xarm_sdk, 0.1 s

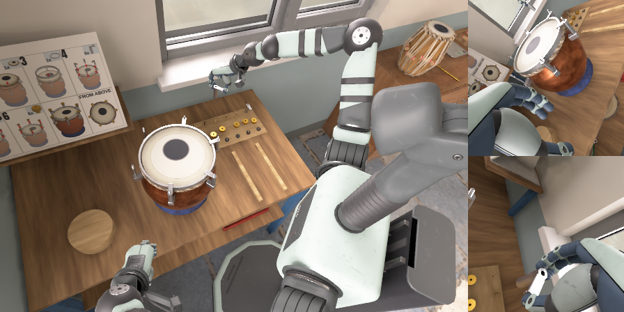R 524 -365 318, 0 0 -100, 100 -2 0, 30, tips 13 18 105, 20 61 106, 5 59 105, -8 36 47. L 397 241 322, -3 -1 -100, -51 86 0, 43, tips 13 -12 105, 20 -67 105, 5 -67 105, -8 -34 55. Base. Camera 246 316 1012, 13 -54 -83, -90 -42 13
right.set_servo_cartesian([524.3, -364.8, 318.4, -180.0, 0.2, 89.0])
right.set_gripper_position(317)
right.move_thumb(12.6, 17.5, 104.5)
right.move_index(20.3, 61.2, 105.7)
right.move_middle(4.8, 59.0, 104.6)
right.move_ring(-8.2, 35.9, 46.5)
left.set_servo_cartesian([397.1, 241.2, 322.4, 179.8, -1.7, -149.6])
left.set_gripper_position(456)
left.move_thumb(12.9, -11.6, 104.7)
left.move_index(19.8, -67.4, 105.1)
left.move_middle(5.0, -67.4, 105.1)
left.move_ring(-8.3, -33.5, 55.1)
base.move(0.0, 0.0, 0.0)

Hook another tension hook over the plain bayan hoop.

right.set_servo_cartesian([537.2, -311.1, 352.6, -179.9, -0.1, 98.5])
right.set_gripper_position(158)
right.move_thumb(13.5, 28.9, 102.1)
right.move_index(18.7, 52.4, 103.8)
right.move_middle(5.2, 54.9, 103.2)
right.move_ring(-8.2, 35.5, 46.8)
left.set_servo_cartesian([397.0, 241.3, 322.4, 179.9, -1.8, -149.6])
left.set_gripper_position(455)
left.move_thumb(12.8, -11.8, 104.6)
left.move_index(19.8, -67.6, 105.1)
left.move_middle(4.9, -68.0, 105.2)
left.move_ring(-8.3, -33.5, 55.2)
